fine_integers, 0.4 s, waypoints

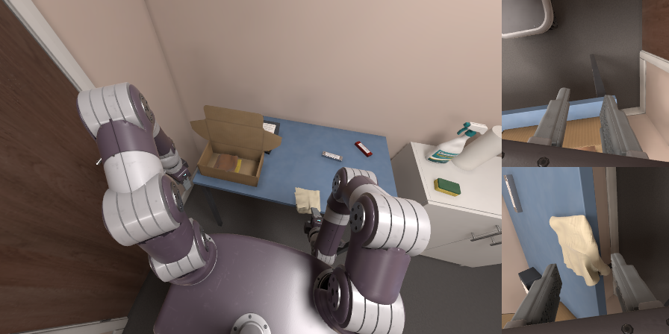R 364 -174 860, 78 4 -62, -62 -4 -78, 59. L 316 376 1002, 1 0 -100, 34 94 0, 37. Base. Camera 12 18 1676, 55 14 -82, 24 -97 0
36351,-17423,85955,-17319,16243,-7929,5858,31598,37554,100176,5450,30878,53,3672,0,0,0

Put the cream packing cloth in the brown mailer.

36465,-17456,80433,-15387,14366,-9783,5858,31584,37566,100167,5452,30886,24,3672,1,14,0
